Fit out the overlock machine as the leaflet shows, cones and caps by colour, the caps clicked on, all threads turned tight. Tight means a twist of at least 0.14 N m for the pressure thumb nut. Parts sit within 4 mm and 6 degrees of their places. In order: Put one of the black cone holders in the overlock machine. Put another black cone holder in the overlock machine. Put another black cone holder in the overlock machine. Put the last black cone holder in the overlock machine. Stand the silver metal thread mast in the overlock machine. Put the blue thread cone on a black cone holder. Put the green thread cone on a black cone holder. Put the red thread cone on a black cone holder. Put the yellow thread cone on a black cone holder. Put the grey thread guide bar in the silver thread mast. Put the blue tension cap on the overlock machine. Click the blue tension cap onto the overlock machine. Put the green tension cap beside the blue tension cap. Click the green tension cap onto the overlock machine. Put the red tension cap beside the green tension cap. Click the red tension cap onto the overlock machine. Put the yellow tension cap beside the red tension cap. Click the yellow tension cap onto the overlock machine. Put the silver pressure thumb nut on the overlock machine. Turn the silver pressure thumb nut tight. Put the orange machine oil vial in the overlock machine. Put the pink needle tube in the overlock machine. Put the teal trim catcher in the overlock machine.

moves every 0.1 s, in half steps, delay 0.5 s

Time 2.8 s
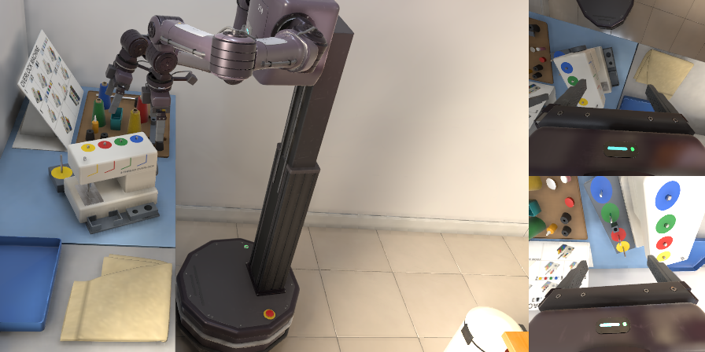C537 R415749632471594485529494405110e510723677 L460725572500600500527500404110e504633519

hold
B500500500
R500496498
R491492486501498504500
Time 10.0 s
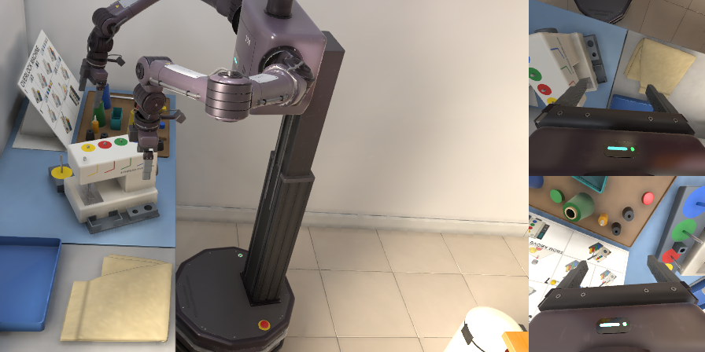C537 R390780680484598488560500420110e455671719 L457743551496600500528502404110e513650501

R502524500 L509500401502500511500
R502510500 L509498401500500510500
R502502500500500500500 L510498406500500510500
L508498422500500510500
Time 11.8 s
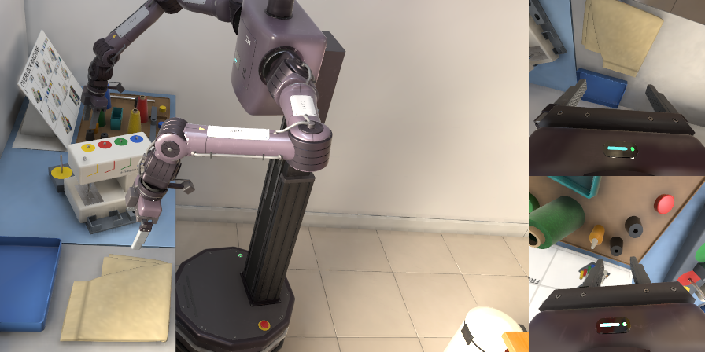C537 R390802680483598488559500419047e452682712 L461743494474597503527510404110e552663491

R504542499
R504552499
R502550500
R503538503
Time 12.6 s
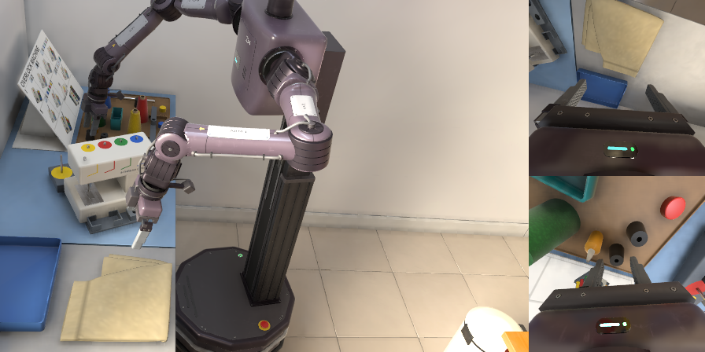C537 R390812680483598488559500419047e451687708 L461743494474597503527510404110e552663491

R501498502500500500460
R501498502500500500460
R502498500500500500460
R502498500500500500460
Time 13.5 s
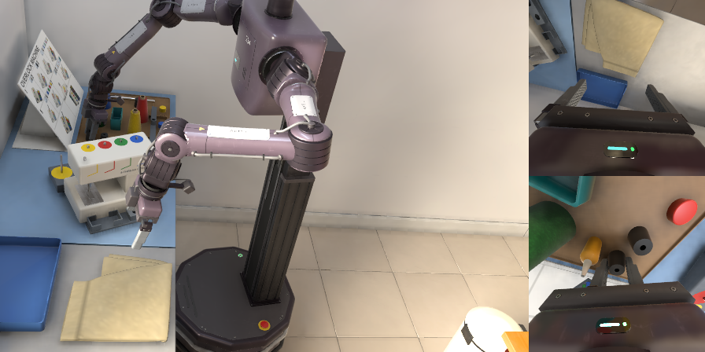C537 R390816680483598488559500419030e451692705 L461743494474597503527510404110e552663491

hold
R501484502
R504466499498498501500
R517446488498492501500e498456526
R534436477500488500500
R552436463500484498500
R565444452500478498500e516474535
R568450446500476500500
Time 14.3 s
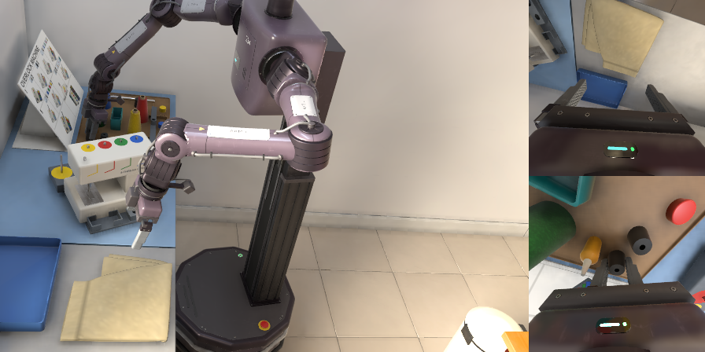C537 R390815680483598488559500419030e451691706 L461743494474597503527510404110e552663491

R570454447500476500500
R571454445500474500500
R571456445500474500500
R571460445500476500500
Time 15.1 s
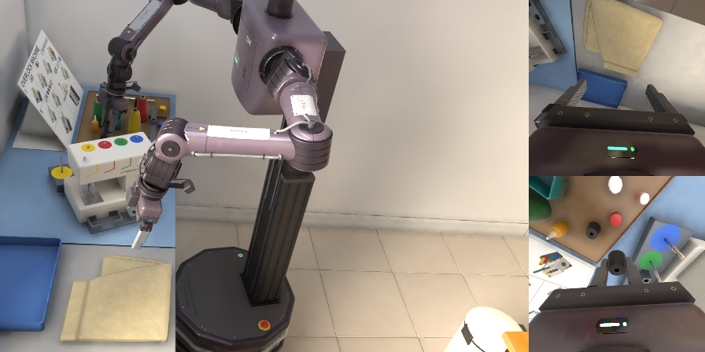C537 R414791661487598483581501441030e457675721 L461743494474597503527510404110e552663491

R524508485500492500500
R512504493
R504500499
hold
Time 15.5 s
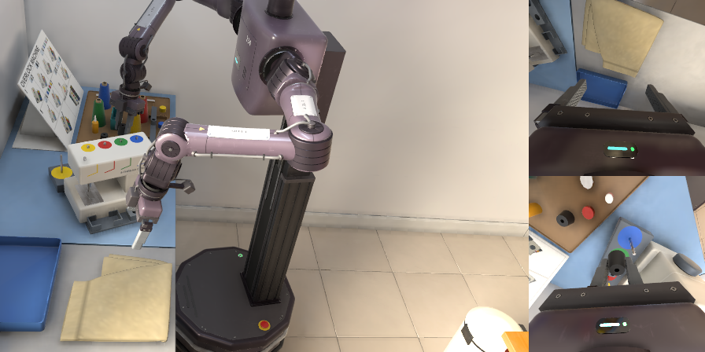C537 R426785651490598481589500454030e456673720 L461743494474597503527510404110e552663491

R501500502
hold
hold
R501502502
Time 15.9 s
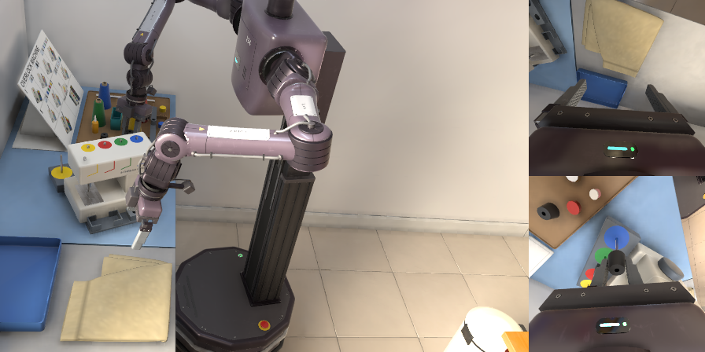C537 R432786646492598481592500460030e455674718 L461743494474597503527510404110e552663491

R502506500
R504508501
R504510501
R501510502
R501510502
R502508500
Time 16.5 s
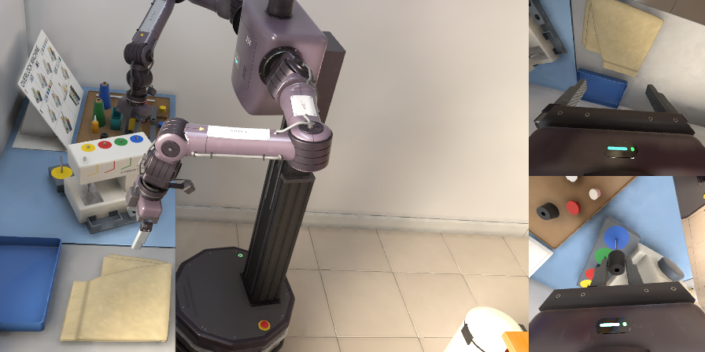C537 R432787646492598481592500460030e454675718 L461743494474597503527510404110e552663491

R502504500
hold
hold
R501524502
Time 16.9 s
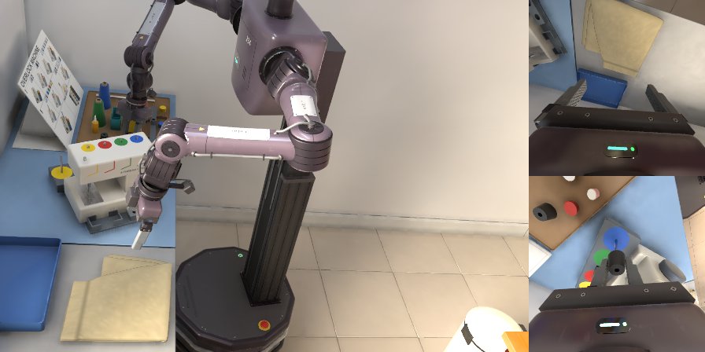C537 R432789646492598481592500460030e454676717 L461743494474597503527510404110e552663491

R501550502
R501562502e488530472
R501558502e488528471
R501544502
R501528502
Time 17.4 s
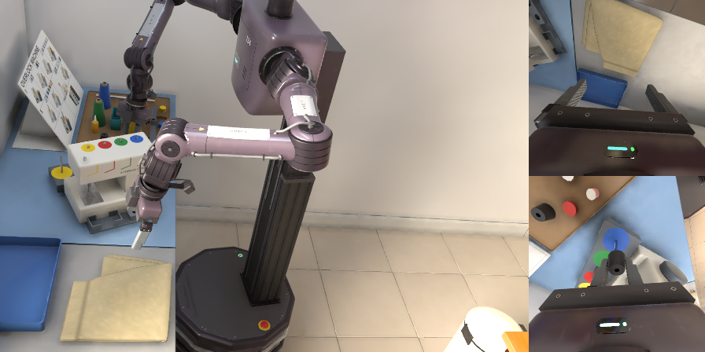C537 R432790646491598481592500460030e454676717 L461743494474597503527510404110e552663491

R501516502
R501508502500500500514
R501504502
hold
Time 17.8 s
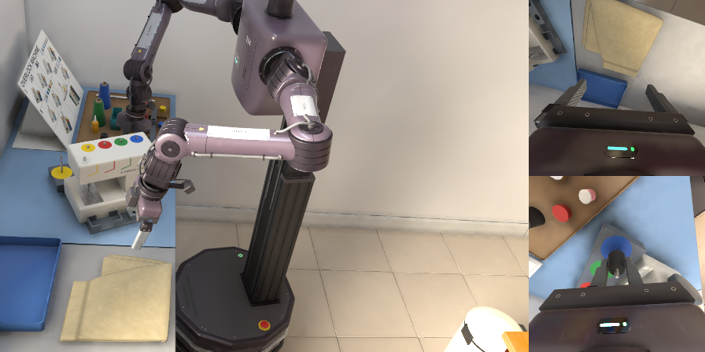C537 R432803646492598481592500460030e452682712 L461743494474597503527510404110e552663491

hold
hold
hold
hold
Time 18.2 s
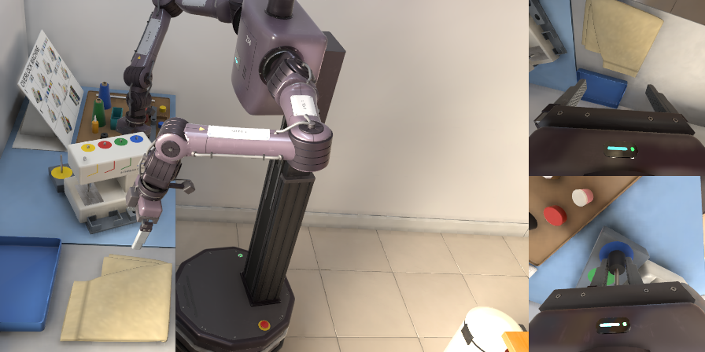C537 R432807646492598481592500460030e452685710 L461743494474597503527510404110e552663491

hold
R501478502
R501454502
R501430504
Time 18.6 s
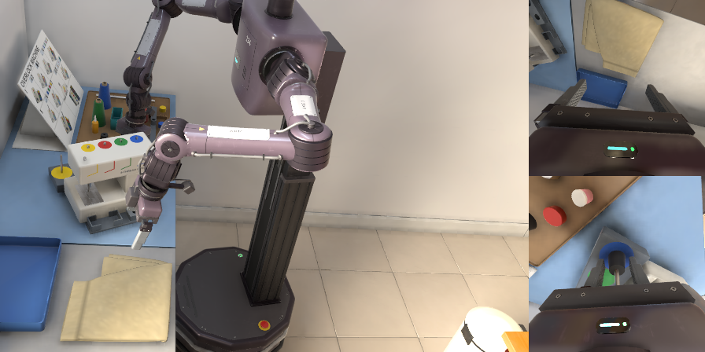C537 R432808646492598481592500460044e451685710 L461743494474597503527510404110e552663491

R504418507500504500500e508456527
R511442521502518499500 Le489492502
R522478536505528497504
R525502541505532495500
R525514543505534495500
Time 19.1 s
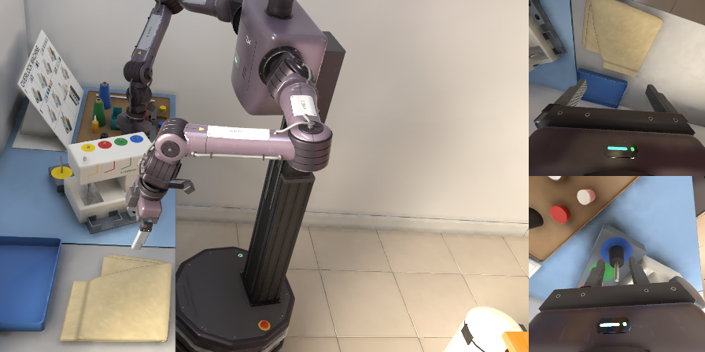C537 R433801646492598481592500460044e452683712 L461743494474597503527510404110e552663491

R525516543505534495500
R527516541505534495500
R527514541505534495500
R527514543505534495500
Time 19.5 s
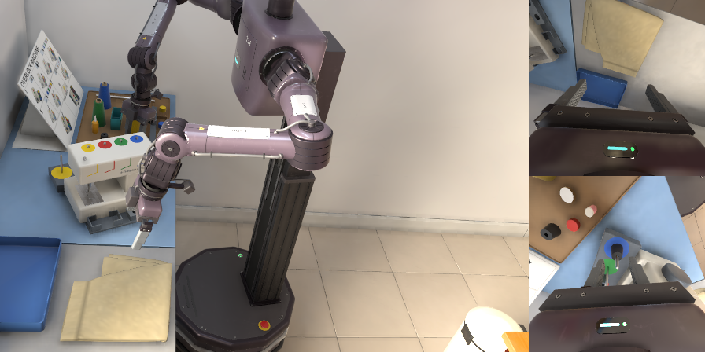C537 R436791651490598485585500447044e456676719 L461743494474597503527510404110e552662491

R527516541505534495500
R527516541503534495500
R525514541503534495500
R527514541503534495500
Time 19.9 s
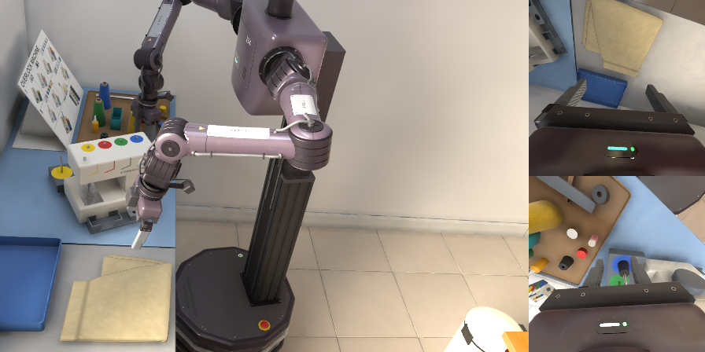C537 R442795661491599492565500424048e460678725 L461743494474597503527510404110e552662491

R527514541501532494500e512496511
R526514539501532494500e512498511
R521512532501528494500
R518510527501522494500
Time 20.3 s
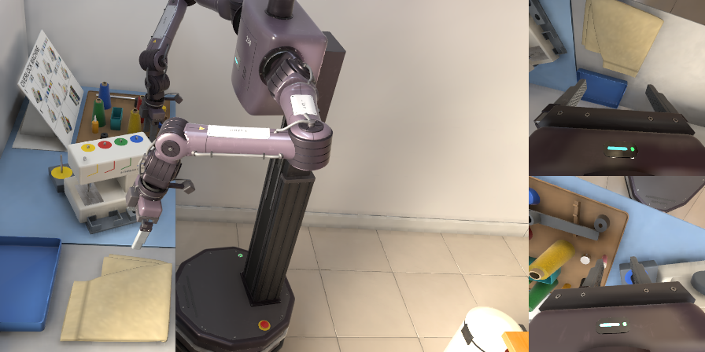C537 R447798669494600497546500411048e463679727 L461743494474597503527510404110e552662491

R514506520500516498500
R509504513500510500500
R506502508500504498500
hold
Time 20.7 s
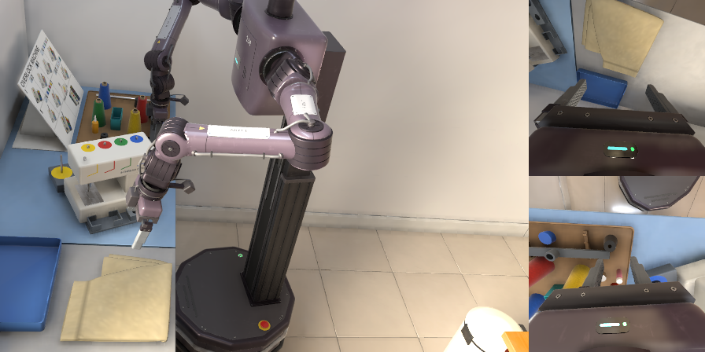C537 R452801678498600499522500403048e467679731 L461743494474597503527510404110e552662491

R500500500500500500500
hold
hold
hold
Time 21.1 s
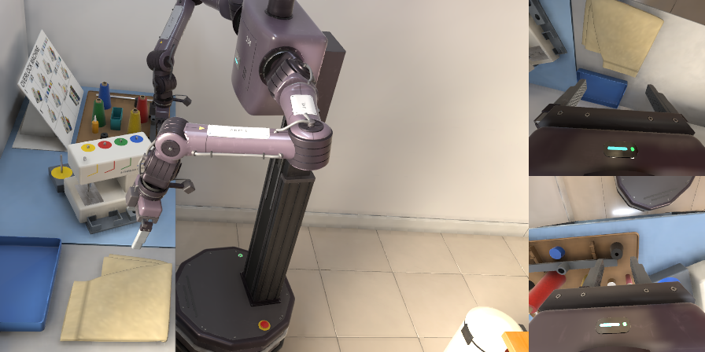C537 R455803681500600500512500401048e469679733 L461743494474597503527510404110e552662491

R504520501
R504542501e491528486
R502552500
R502550500
R502538500
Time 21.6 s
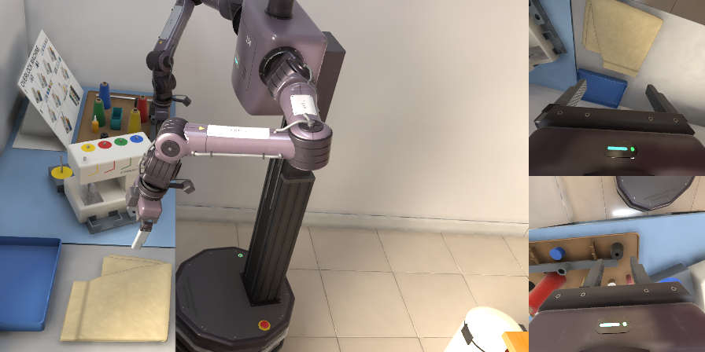C537 R455803681500600500512500401048e469680733 L461743494474597503527510404110e552662491

R502522500
R502508500
hold
hold
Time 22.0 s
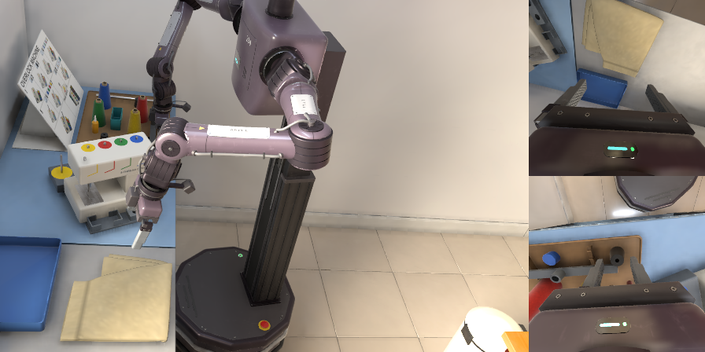C537 R455810681500600500512500401048e468684730 L461743494474597503527510404110e552662491

R501498502500500500460
R501500502500500500460
R502500500500500500460
hold
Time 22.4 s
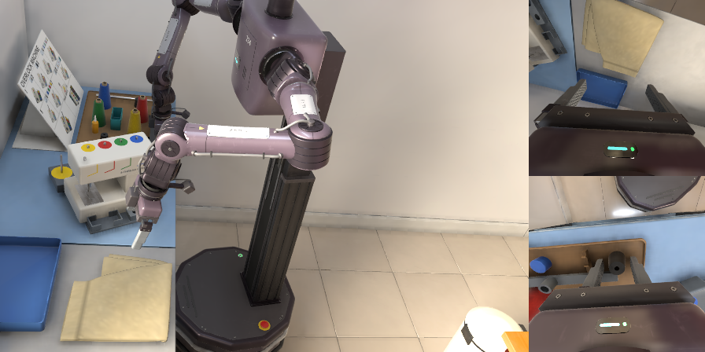C537 R455816681500600500512500401048e466688728 L461743494474597503527510404110e552662491

hold
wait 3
R500498500500500500460
hold
hold
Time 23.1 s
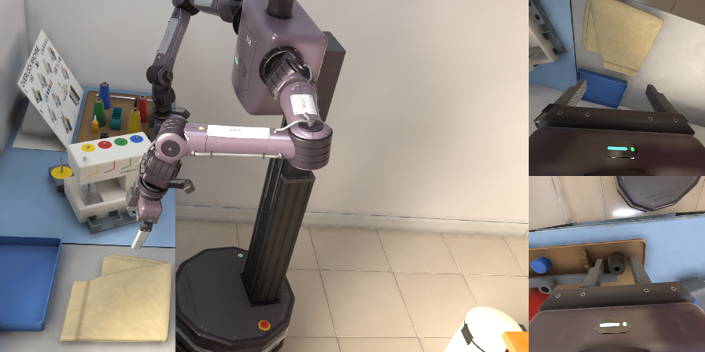C537 R455816681500600500512500401048e466688728 L461743494474597503527510404110e552662491

R501500502
hold
hold
hold
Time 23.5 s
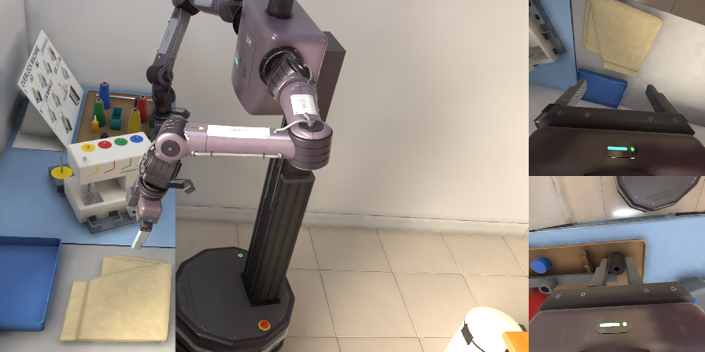C537 R455816681500600500512500401030e466688728 L461743494474597503527510404110e552662491

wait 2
R502482500
R500462498
R487444485500498502500
R472432469500494502500
R458430451500492500500e475476486
R449434439500490500500
R444436433500488500500
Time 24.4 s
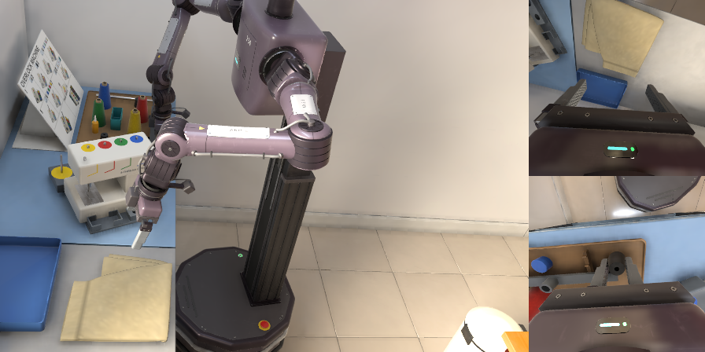C537 R455815681500600500512500401030e467687728 L461743494474597503527510404110e552662491

R444438433500488498500
R444442431500488500500
R443452429500488500500e451488437
R438474426500488500500e449494422
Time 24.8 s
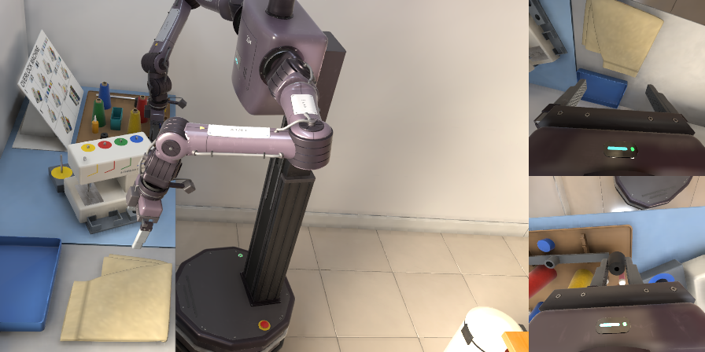C537 R449801674499600499515500401030e466682729 L461743494474597503527510404110e552662491

R436494423500488500500e452502415
R444504433500488502500
R455506448500490502500
R471506464500494502500
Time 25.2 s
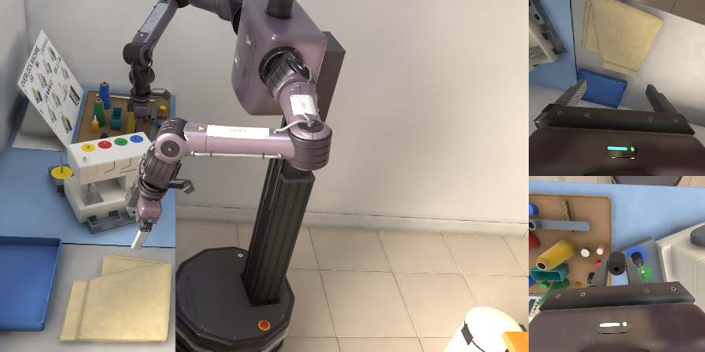C537 R436788659500600500524500403030e457679720 L461743494474597503527510404110e552662491

R482504479500496502500
R492502492
hold
hold
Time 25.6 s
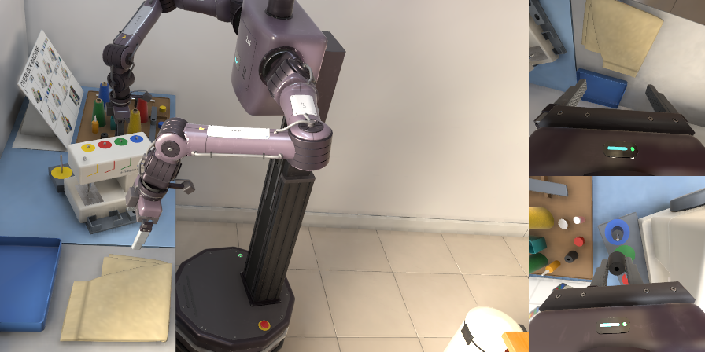C537 R423785643500600500533500406030e447679703 L461744494474597503527510404110e552662491

hold
hold
hold
R501500504
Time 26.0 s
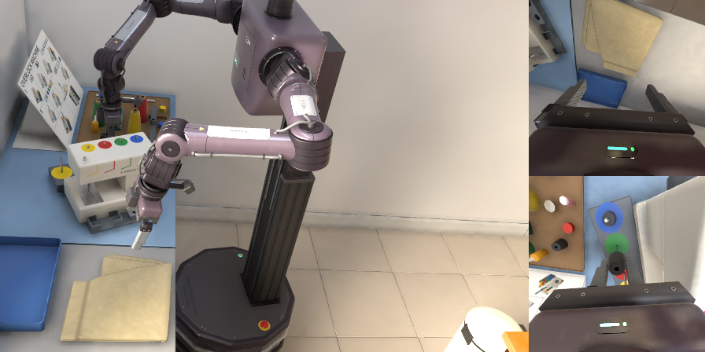C537 R417786637499600500537500407030e444680697 L461743494474597503527510404110e552662491

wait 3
R503500503
R503506503500500498500
R503510503
R503510503
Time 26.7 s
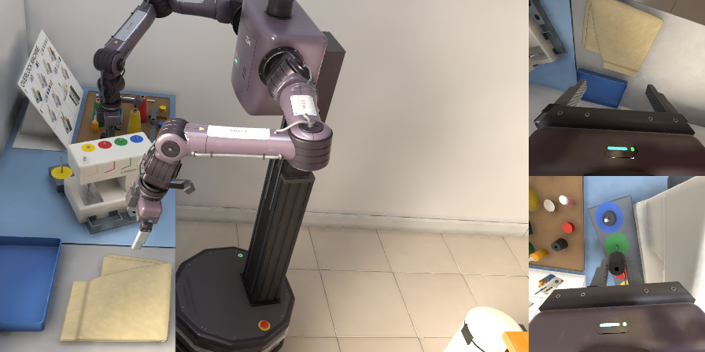C537 R417786637499600500537500407030e444680697 L461743494474597503527510404110e552662491

R501510502
R501510502
R501508502
hold
hold
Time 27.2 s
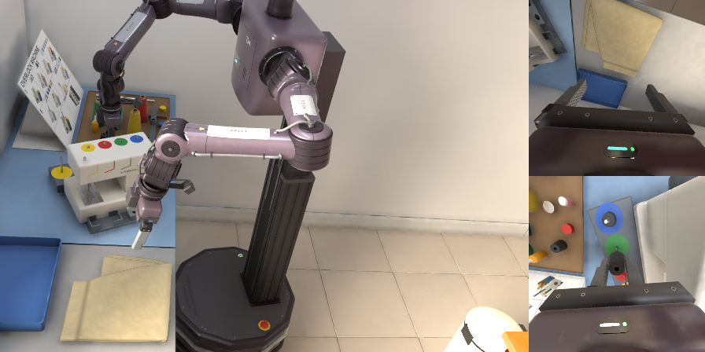C537 R418788637500600500536500407030e444681696 L461743494474597503527510404110e552662491

hold
R502526500
R502552500
R501562502
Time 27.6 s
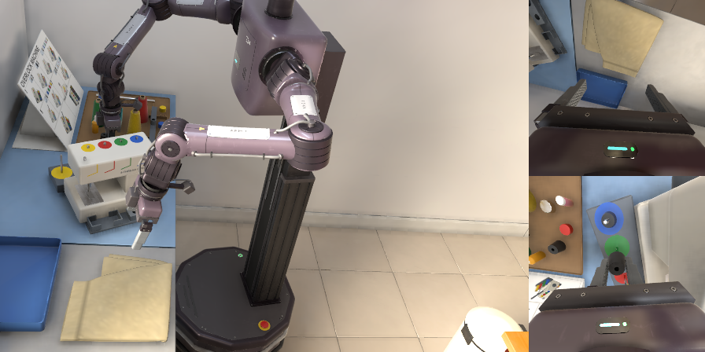C537 R418790637500600500537500407030e444682695 L461743494474597503527510404110e552662491

R501558502e502528474
R501544502
R502526500
R501516502
R501508502500500500514
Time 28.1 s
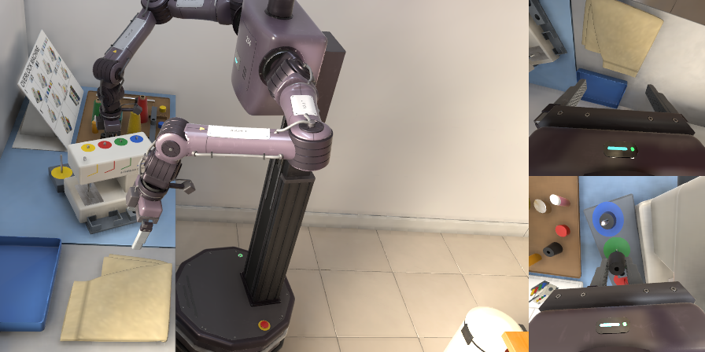C537 R418796637500600500537500407030e445686693 L461743494474597503527510404110e552662491

R501502502
R501500502
hold
hold
